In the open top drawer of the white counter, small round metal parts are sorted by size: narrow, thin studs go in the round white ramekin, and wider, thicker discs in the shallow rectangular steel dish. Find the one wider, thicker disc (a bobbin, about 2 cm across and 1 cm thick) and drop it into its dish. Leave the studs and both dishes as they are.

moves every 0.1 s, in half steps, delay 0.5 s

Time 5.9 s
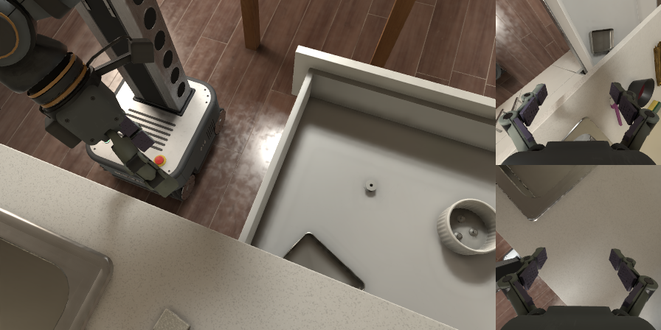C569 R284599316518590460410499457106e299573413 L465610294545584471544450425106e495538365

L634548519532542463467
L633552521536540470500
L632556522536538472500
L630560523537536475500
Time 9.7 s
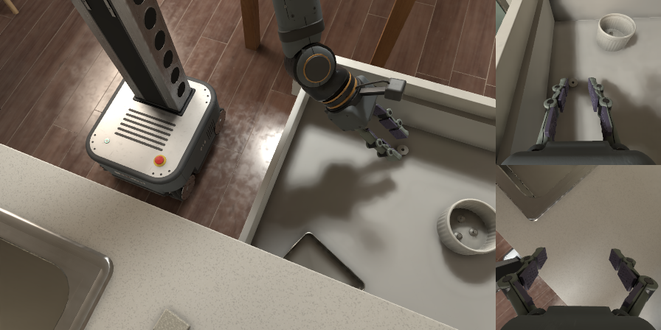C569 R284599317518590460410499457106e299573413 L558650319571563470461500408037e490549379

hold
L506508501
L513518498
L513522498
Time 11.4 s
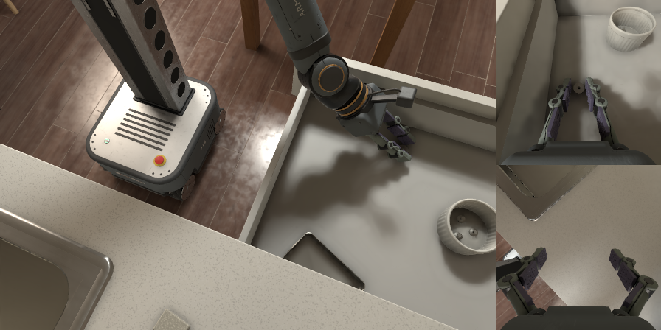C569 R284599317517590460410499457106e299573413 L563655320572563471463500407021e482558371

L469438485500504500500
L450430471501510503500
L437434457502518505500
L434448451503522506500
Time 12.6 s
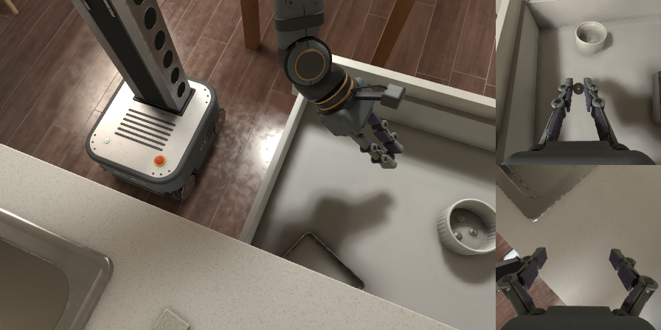C569 R284599316518590460410499457106e299573412 L550641310566566463451500413020e496538377

L474490469502512501500
L453488446502524504500
L437486429502534504500
L427488422503542506500
L423492422503546506500
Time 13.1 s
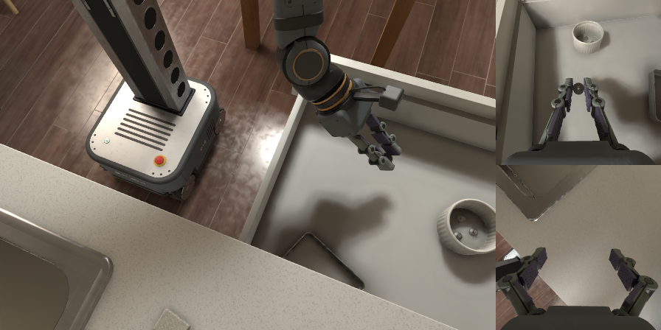C569 R284599317518590460410499457106e299573413 L549641309565566462450500413020e497538377

L424496423505548507500
L426500424506550506500
L428506425506548506500
L431510426507546504500
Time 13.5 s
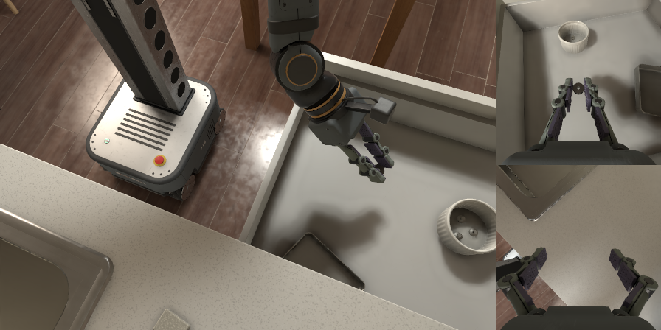C569 R284599317517590460410499457106e299573413 L543639302560567457442500419020e497536375

L440516431505538503500
L448520434503532502500
L458528437502522501500
L464534438502516501500
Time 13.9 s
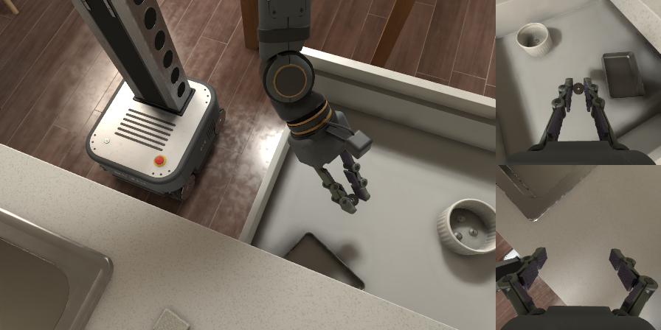C569 R284599316518590460410499457106e299573413 L531639289545571445423500436020e497537372

L472542445
L481544452
L488538468500502500500
L495528481
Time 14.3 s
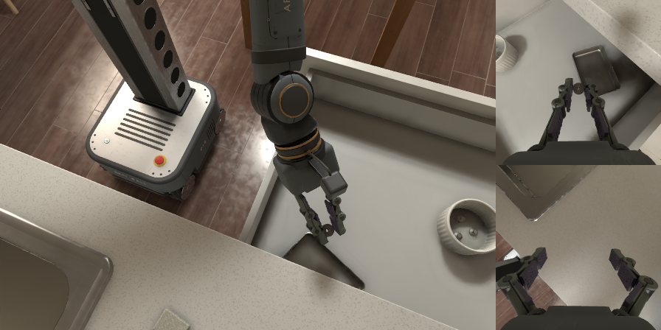C569 R284599316517590460410499457106e299573413 L522642278531574440411500455020e493544370

L498516492
L500508496
hold
hold
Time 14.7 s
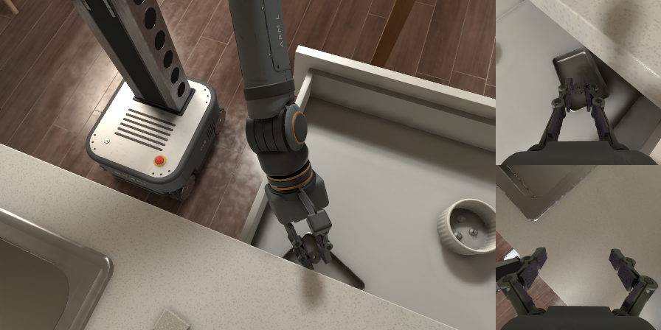C569 R284599316517590460410499457106e299573413 L517648268526574438408500461020e483555364

hold
hold
hold
L498496503500500500512
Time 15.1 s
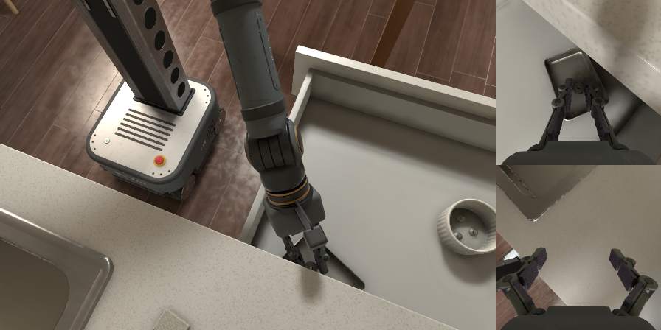C569 R284599316517590460410499457106e299573413 L517652265526574438408500461020e477558359

hold
hold
hold
hold
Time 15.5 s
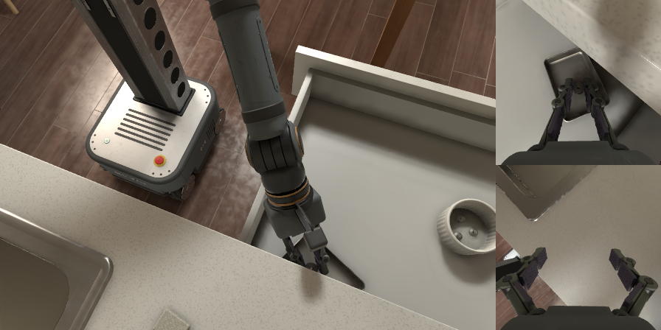C569 R284599316517590460410499457106e299573413 L517652265526574438408500461020e477559358

hold
L502492505
L502484508
L506472517
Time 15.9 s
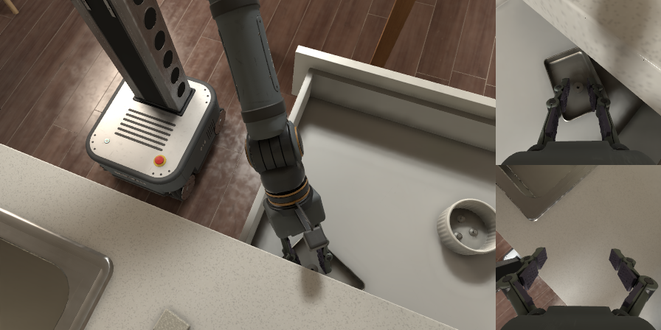C569 R284599316518590460410499457106e299573413 L517652265526574438408500461032e477559358

L508456527
L512448536498496499500
L513446537496492500500
L515452538496488500500
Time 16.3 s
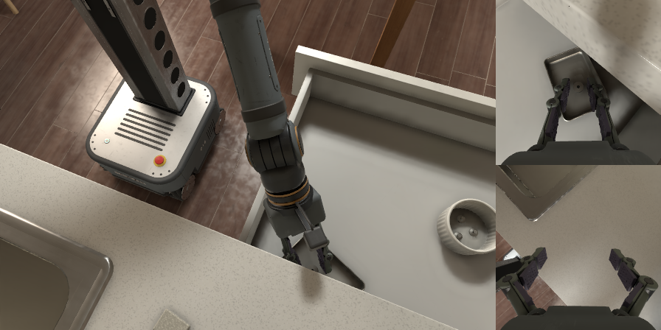C569 R284599316518590460410499457106e299573413 L517652265526574438408500461032e477559358

L515456538494484499500
L520456541493478496540
L526454547491474495540
L531452550490472494540
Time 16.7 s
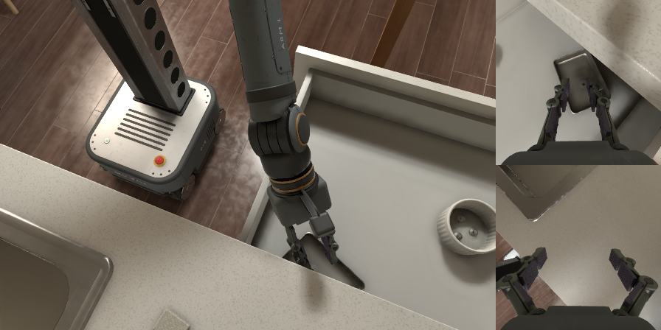C569 R284599316518590460410499457106e299573413 L519646269527574438408500460032e484554364

L534454554490474494540
L530460549490478497540
L522470538492484498540
L514480524497490498537
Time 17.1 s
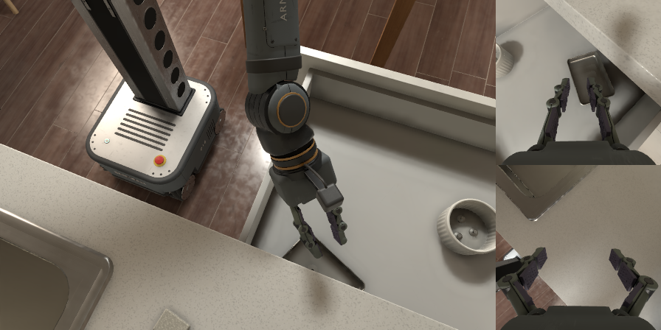C569 R284599316518590460410499457106e299573413 L522639275533572439412501452032e492545369

L506488513498496499500
hold
hold
hold
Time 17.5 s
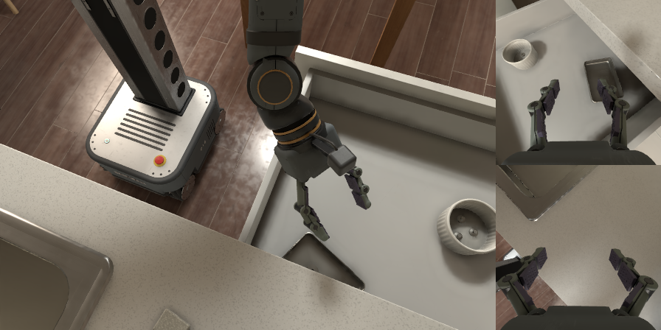C569 R284599317518590460410499457106e299573413 L527633283543568441419500441076e498533369

hold
hold
hold
hold
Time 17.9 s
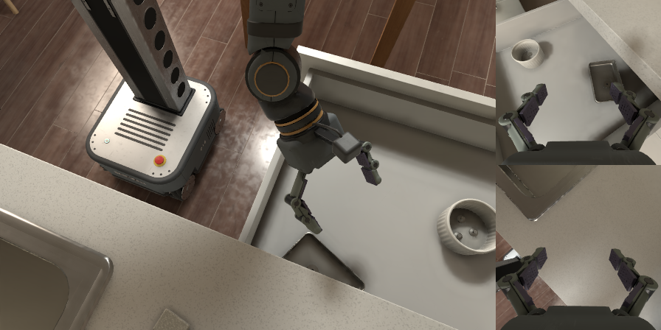C569 R284599316518590460410499457106e299573413 L528631285545567441421500439106e500528368

hold
hold
hold
hold
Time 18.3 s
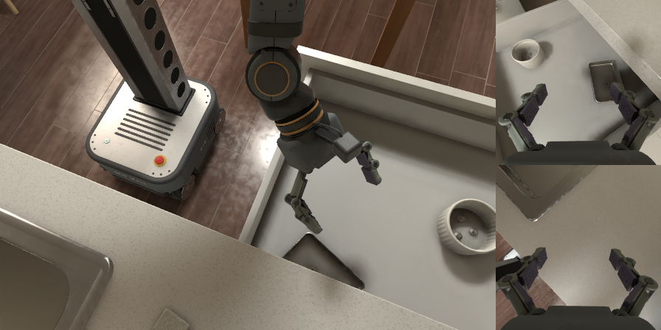C569 R284599316518590460410499457106e299573413 L528631285545567441421500439106e500528368

hold
hold
hold
hold
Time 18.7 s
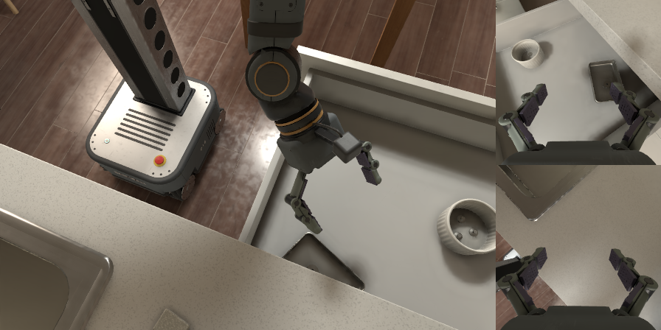C569 R284599316518590460410499457106e299573413 L528631285545567441421500439106e500528368

done
